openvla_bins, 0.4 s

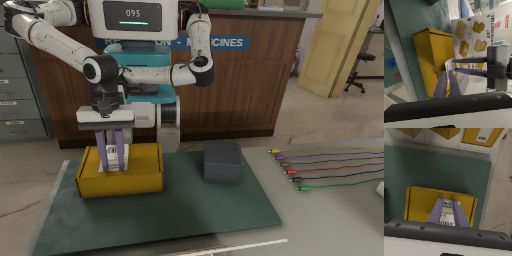R -215 102 629, -3 91 41, -98 5 -18, 30. L -232 39 704, 12 88 -46, 13 -47 -87, 9. Base. Camera 1329, 5 -85 -53

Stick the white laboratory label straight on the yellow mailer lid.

127 116 131 128 128 128 59 154 105 131 128 128 128 19 128 128 128
